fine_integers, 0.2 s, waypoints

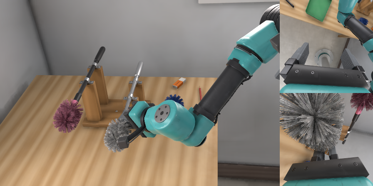R 889 0 923, 71 -55 -43, 48 -5 87, 14. L 513 192 1144, 44 -5 -90, 1 -100 7, 94. Camera 730 769 1575, 12 -80 -59, -99 -7 -10
88904,-38,92318,16969,11240,4134,1442,51261,19168,114418,29998,394,6972,9400

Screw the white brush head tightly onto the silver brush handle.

88807,-20,91984,15831,9453,5935,0,51259,19156,114422,30007,388,6974,9400
